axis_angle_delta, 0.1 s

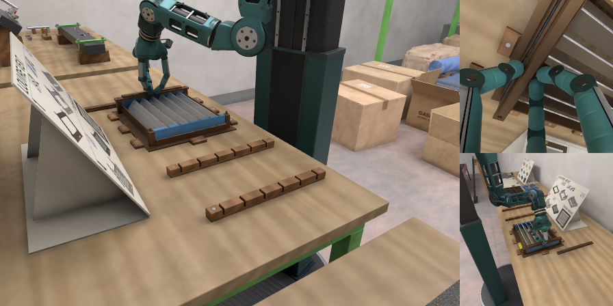R 177 -311 62, 3 3 -100, 26 96 3, 14, tips 0 -26 153, 8 5 152, -8 5 152. Base. Camera 794 558 399, -66 -59 -47, -67 74 1

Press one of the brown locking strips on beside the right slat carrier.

position: 1.1 -0.8 1.4; gripper: 2.0; thumb: 0.0 -0.4 0.0; index: 0.6 0.4 0.0; middle: -0.7 0.3 0.0
base: 0.0 0.0 0.0
